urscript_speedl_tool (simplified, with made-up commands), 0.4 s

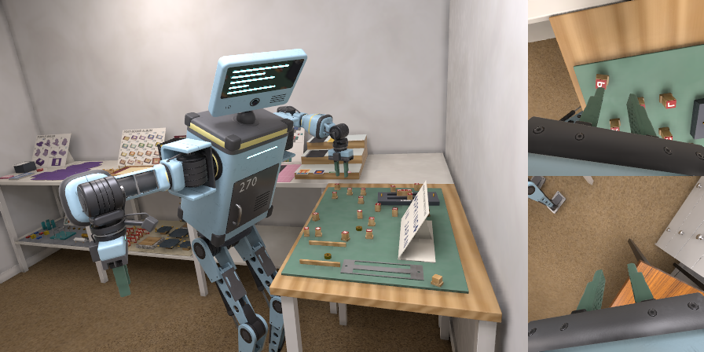R -355 420 693, 1 100 0, 34 0 -94, 36. L 317 542 1691, 1 100 -1, 74 -1 -68, 36. Base. Camera 633, -3 29 96, 99 11 0

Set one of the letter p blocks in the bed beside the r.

right: speedl(in_tool([0.000, 0.000, 0.000, 0.00, 0.00, 0.00]), a=5)
right: rq_move(172)
left: speedl(in_tool([-0.004, -0.058, 0.016, 0.00, 0.01, -0.20]), a=5)
left: rq_move(172)
set_base([0.000, 0.000, 0.000])
